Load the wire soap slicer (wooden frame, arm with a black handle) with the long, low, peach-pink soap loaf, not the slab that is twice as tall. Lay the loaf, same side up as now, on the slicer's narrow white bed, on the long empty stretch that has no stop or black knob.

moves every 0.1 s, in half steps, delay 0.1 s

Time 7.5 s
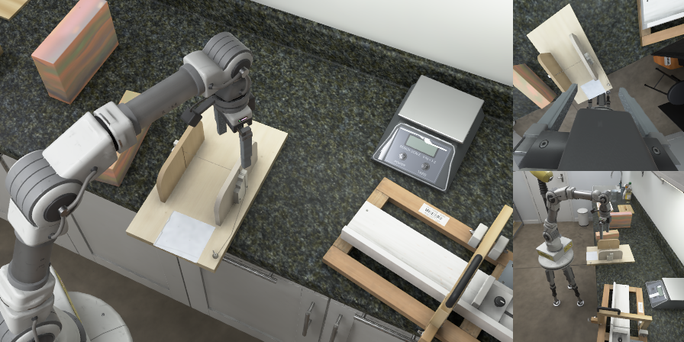C558 R484751423500600500553500415080e420694368

hold
R486508505502496496500
R467520516505490491500
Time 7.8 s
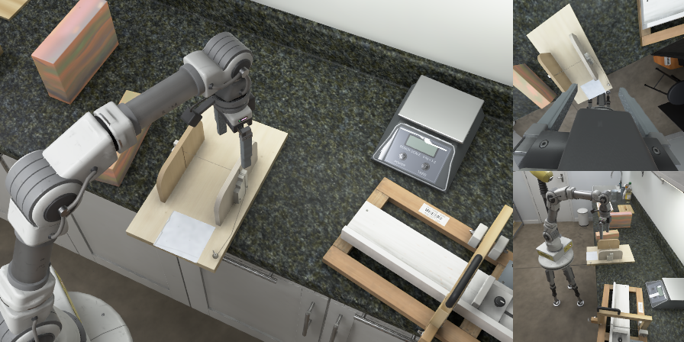C558 R484751423500600500553500415080e420694368

R442532527510484487500
R426542535512480483500
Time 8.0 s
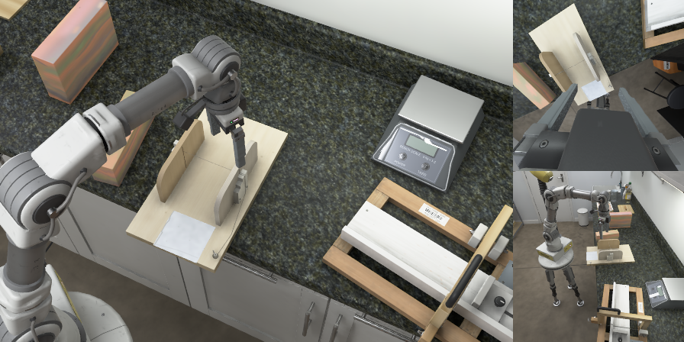C558 R478754426505600504558500419080e413691364

R415546541514478482500
R409548543515476481500
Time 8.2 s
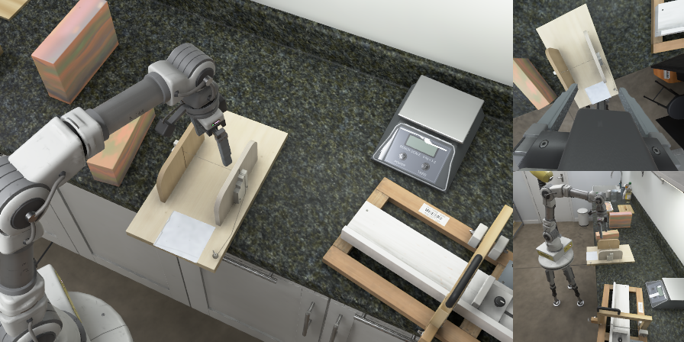C558 R471758429510599508563500422080e409690362

R412548543518476481500
R409550543519474482500
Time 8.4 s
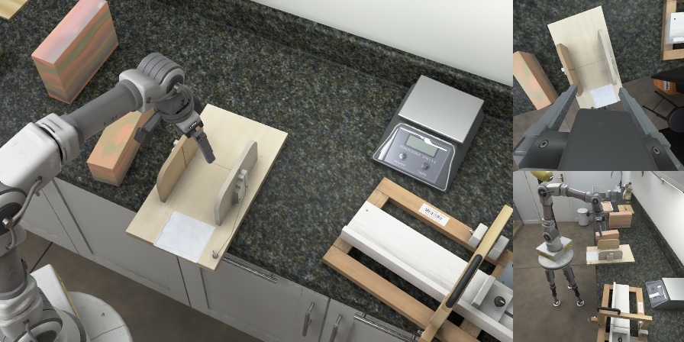C558 R460764434517597517571500429080e399687356

R409548543519474482500
R410548544519476485500
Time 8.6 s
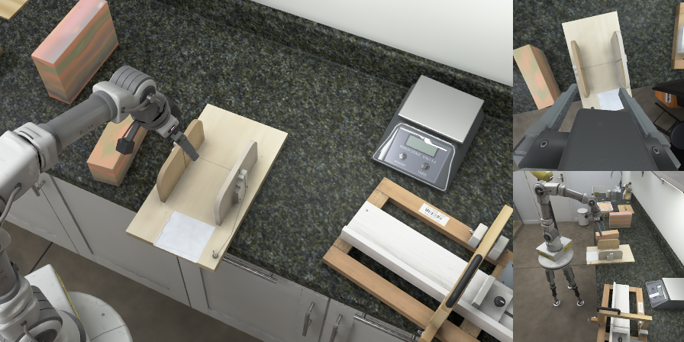C558 R450769439521595525577500436080e394687352

R410546544520476487500
R409548545522476486500
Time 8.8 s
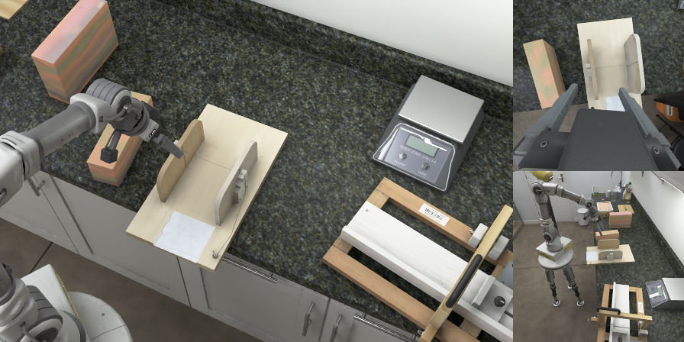C558 R443773442523592531581500441080e392687351

R407548544522476486500
R407546544521476488500
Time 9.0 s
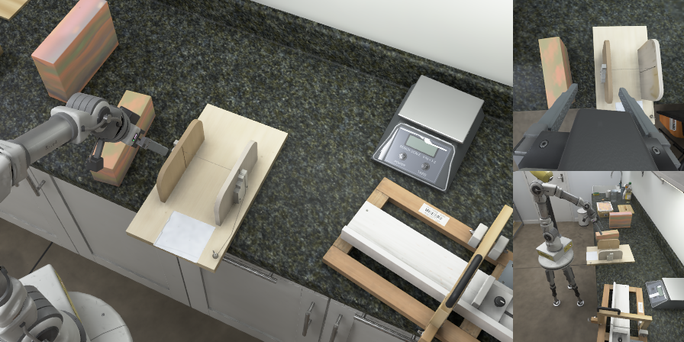C558 R431779448525587542587499450080e388687349

R417542539520478490500
R432534533517482492500
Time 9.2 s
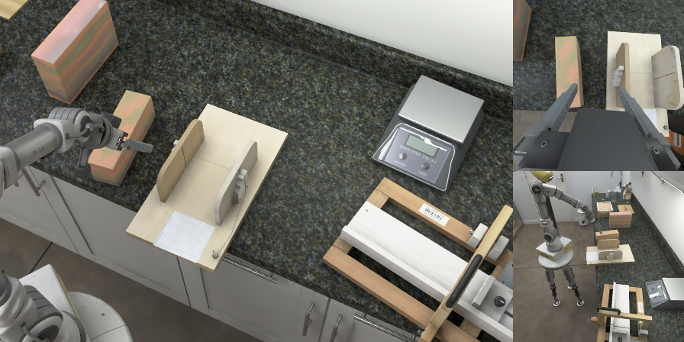C558 R422784452524583551590499457080e388687349

R444528529515484493500
R451524525514486495500
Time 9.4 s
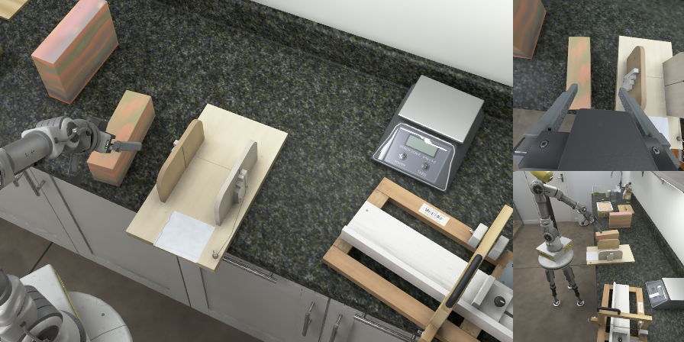C558 R416787454523579556593499463080e388687350

R459520519510490497500
R468516515509492498500
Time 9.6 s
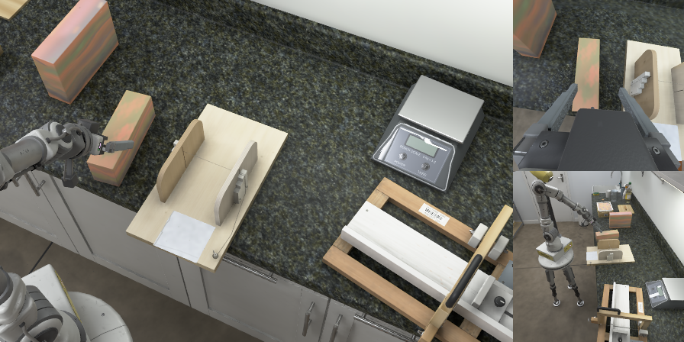C558 R412789456522577560594499466080e388687352

R474512512507492499500
R479510509504494499500
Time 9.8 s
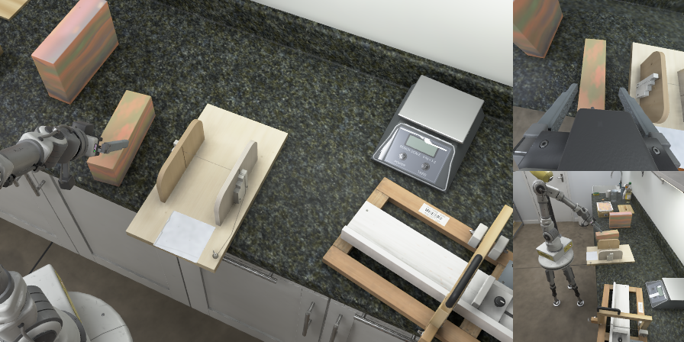C558 R410790457521575562595500468080e389687352

R486504505
R497500502
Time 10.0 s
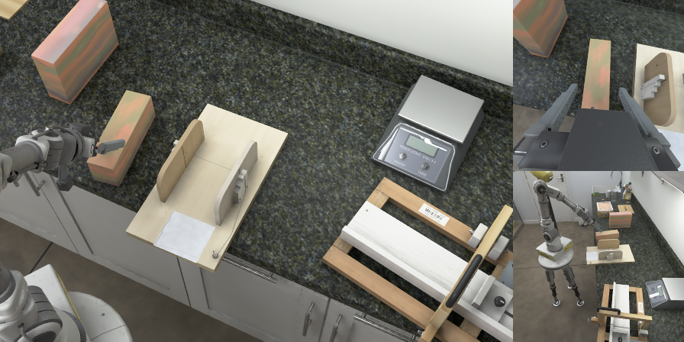C558 R407791458520575564595500470080e390687354

hold
hold
hold
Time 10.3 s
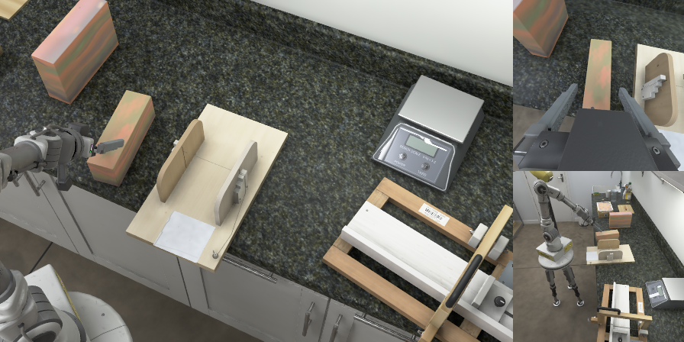C558 R407791458520575564595500470080e390687354

R507518515
R512538531
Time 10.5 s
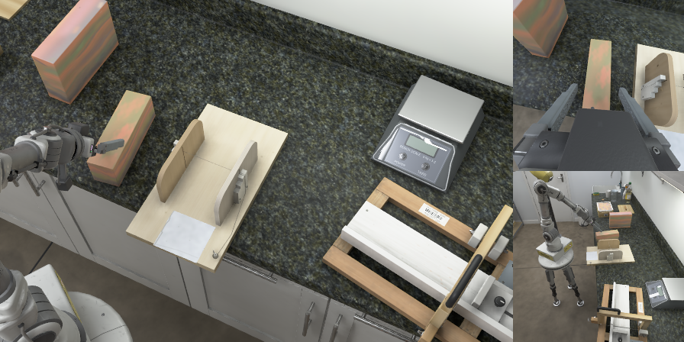C558 R408792459520575563595499470080e392687355

R518558552
R519568561
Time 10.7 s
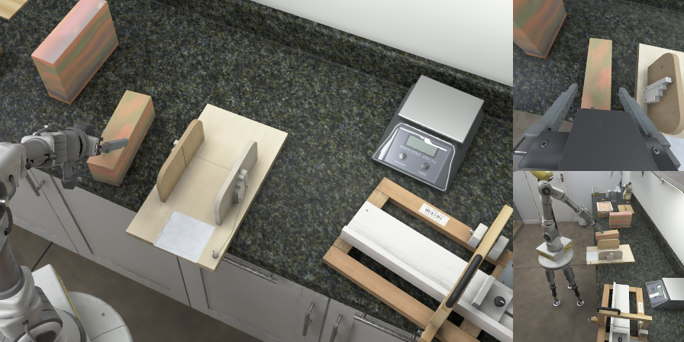C558 R409798464520575563595500470080e402689364

R523572566
R521570562
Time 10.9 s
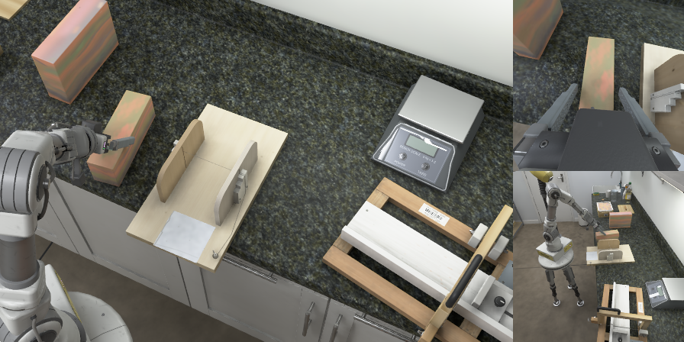C558 R412805471520575563595500470080e413694375

R516558551
R511542534
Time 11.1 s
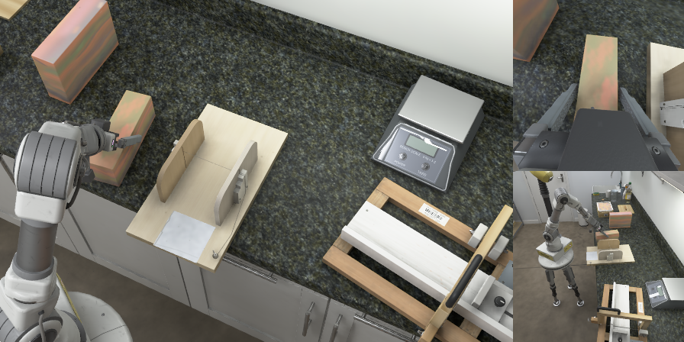C558 R413811475520575563595500470080e418697380

R506520518
hold
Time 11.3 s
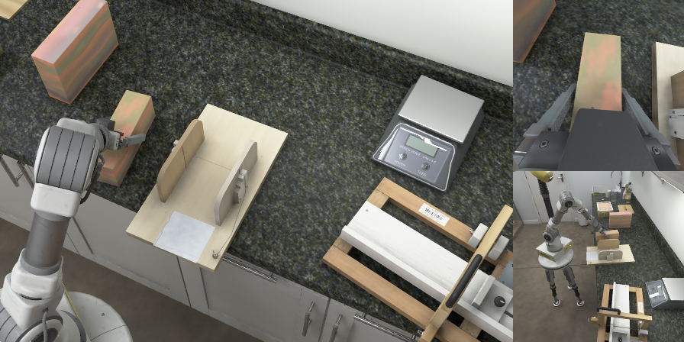C558 R414815479520575563595500470080e423703386

hold
R500498500500500500460
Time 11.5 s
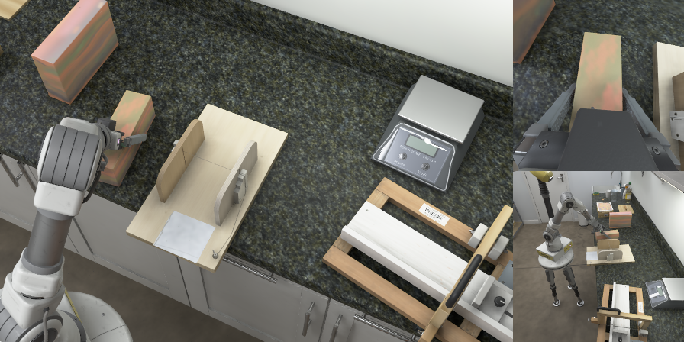C558 R414814479520575564595500470080e423703386

R500500500500500500460
R500500500500500500460
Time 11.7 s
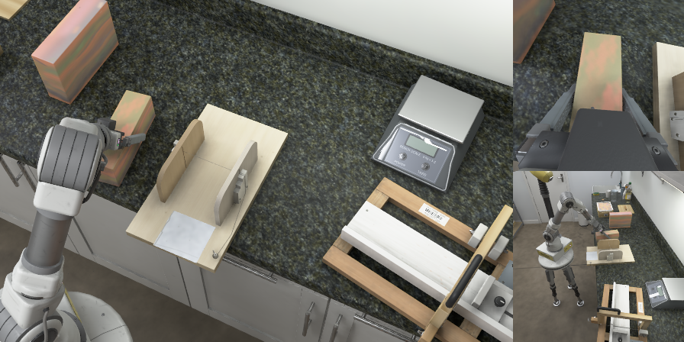C558 R414814479520575564595500470069e423703386

R502500499500500500490
R502500499500500500490
R502500499500500500490
hold
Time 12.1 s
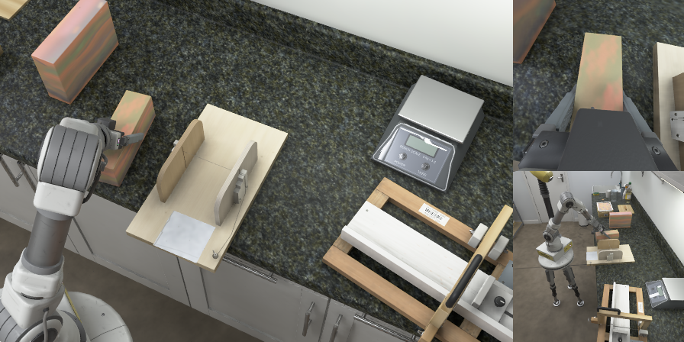C558 R414814479520575564596500470067e423703386

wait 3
R500494500
R500488500
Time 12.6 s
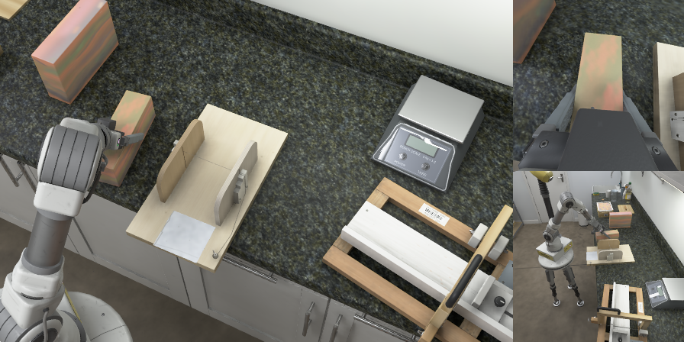C558 R414814479520575564596500470067e423703386

R500480500
R500470500502500499500
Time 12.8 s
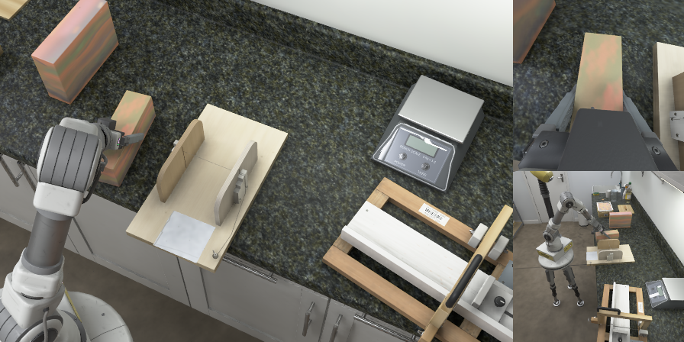C558 R414814479520575563595500470067e422702385

R499468498
R498466497
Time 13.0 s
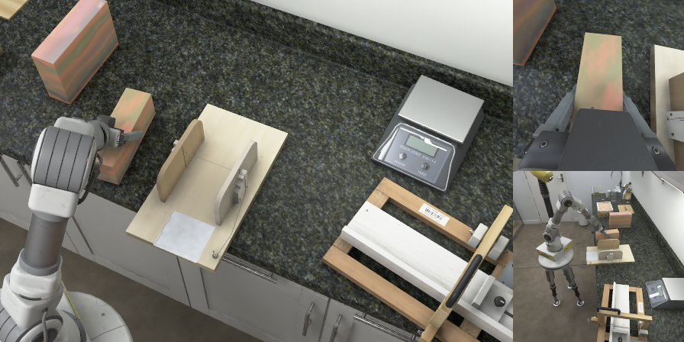C558 R414811479520574564595500470067e422701384

hold
R499486498
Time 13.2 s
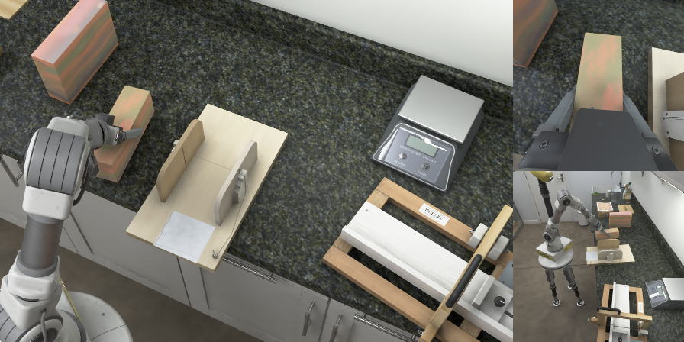C558 R414809479520574564595500470067e420699383

hold
hold
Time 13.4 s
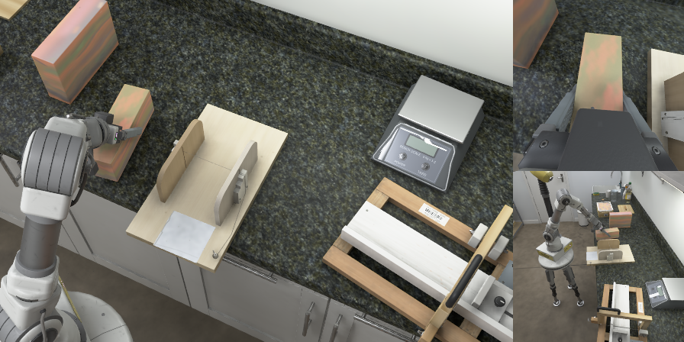C558 R414808479520574564595500470067e419699382

hold
R500472497
R505446496500502500500
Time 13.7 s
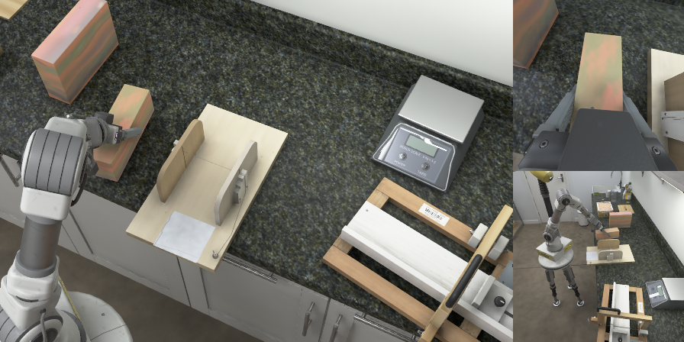C558 R414808479520574564595500470067e419699382

R514416492500504500500
R523402487500508500500
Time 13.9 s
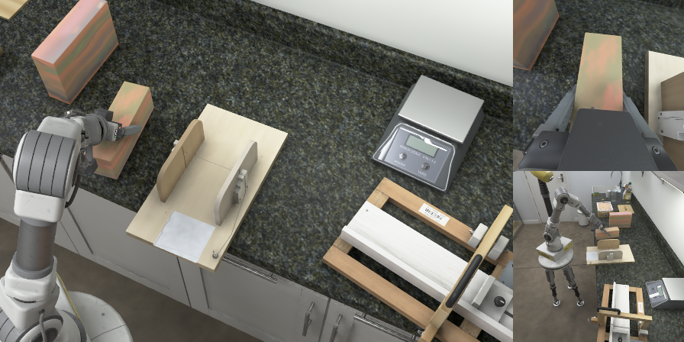C558 R415802478521575563595500469067e413694376

R542394480502514499500
R556400471502520499500
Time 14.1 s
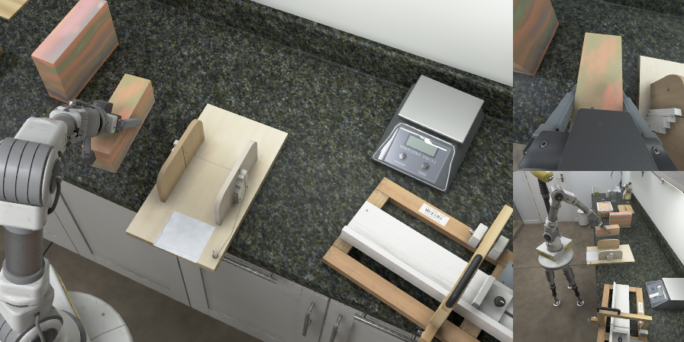C558 R418792477523575562594500466067e407691368

R576414464503524500500
R588430457503528500500
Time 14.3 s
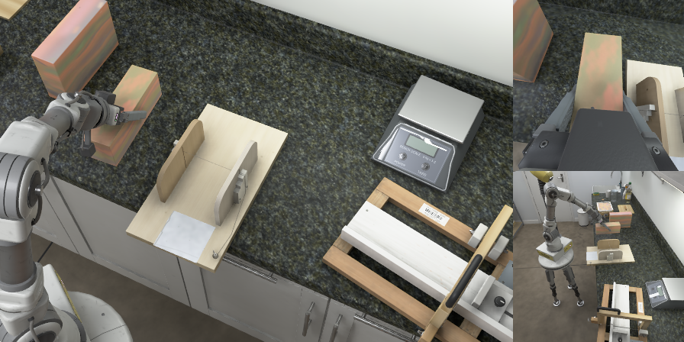C558 R422785475526575561592500461067e405690365

R602448452502532499500
R605462449499534498500
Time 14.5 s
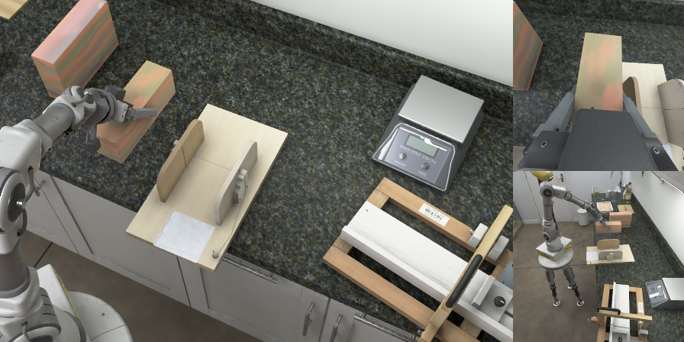C558 R431778471532574559588500452067e401688360

R608474447500536500500
R607484445500536500500
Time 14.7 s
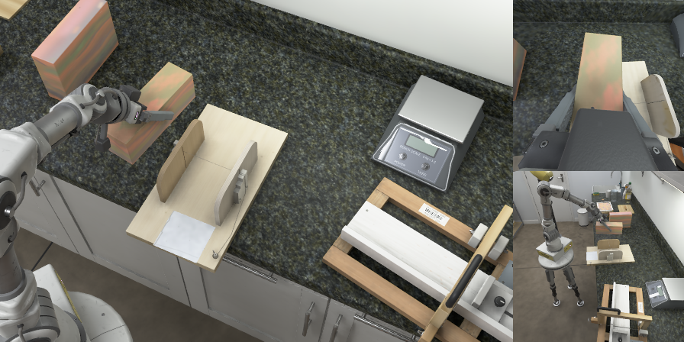C558 R445774465540575553580500439067e399688357

R608488444502536499500
R608492444500536500500
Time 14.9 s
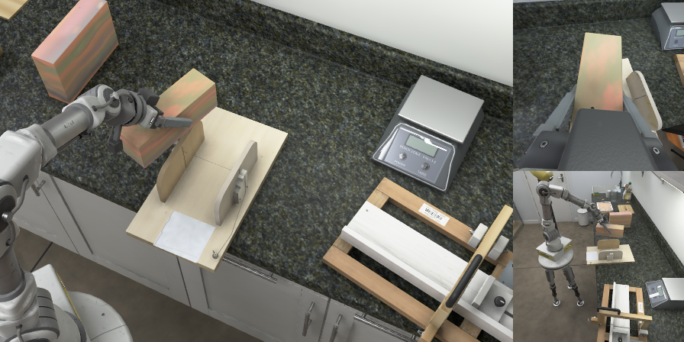C558 R456773459547574547571500430067e400688357

R610494443500536500500
R607496445500536500500
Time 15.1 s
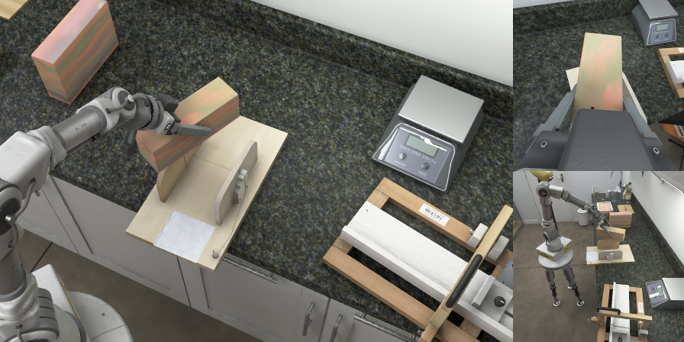C558 R468773454553575541561500421067e404688357

R606496444500536500500
R604498445500536500500e551512506
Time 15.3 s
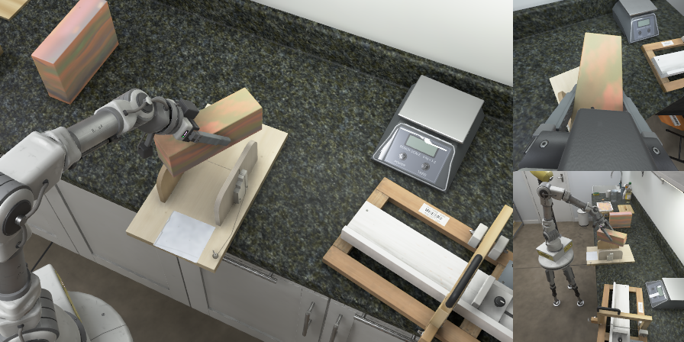C558 R477773450556575536553500415067e406689358

R604500445502536499500
R606502444502536499500
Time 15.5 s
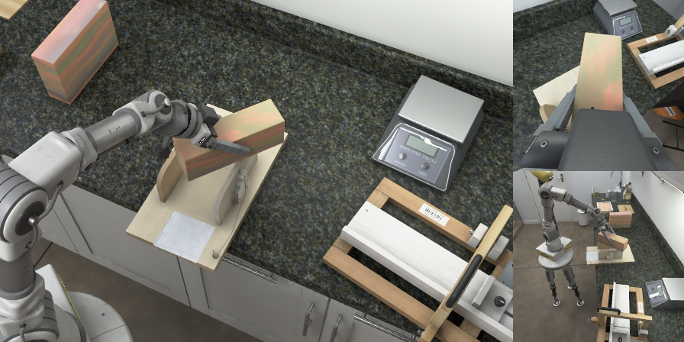C558 R491773443561575526539500408067e414691359

R603504443500534500500
R601506444500534500500
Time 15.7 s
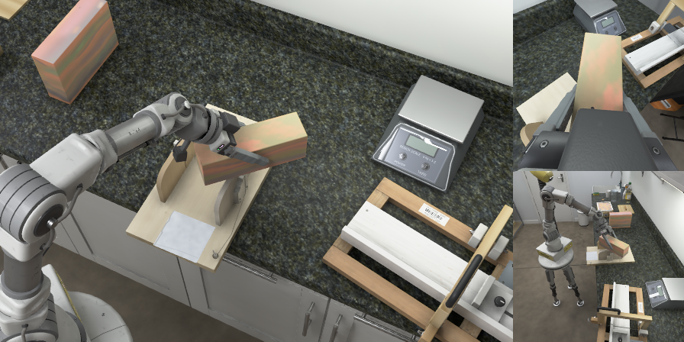C558 R502774437564574518526500404067e419693361

R601508444499534498500
R600508446499534498500
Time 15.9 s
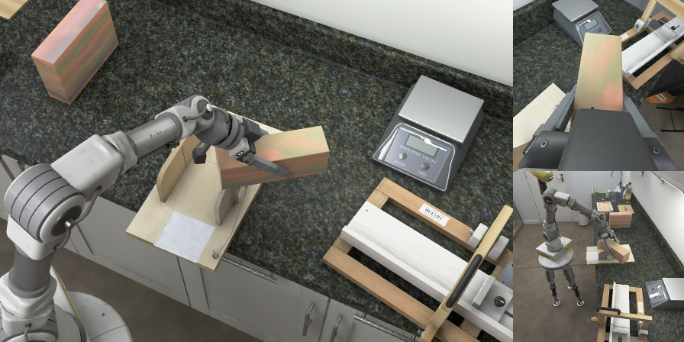C558 R510775433566575512517500402067e423694361

R600510446500534500500
R600514446502534499500
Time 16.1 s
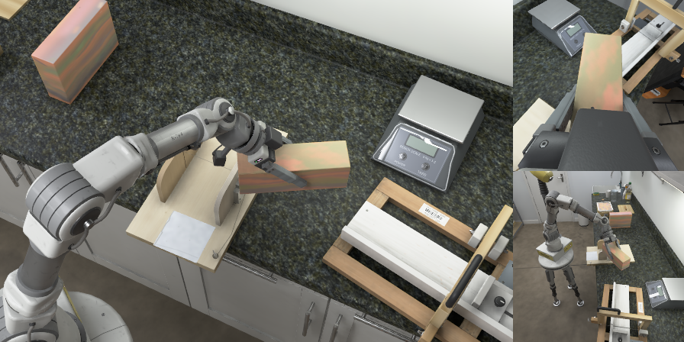C558 R524777426567574501502500400067e432699365

R600516446502534499500
R598518447500534500500e573556519
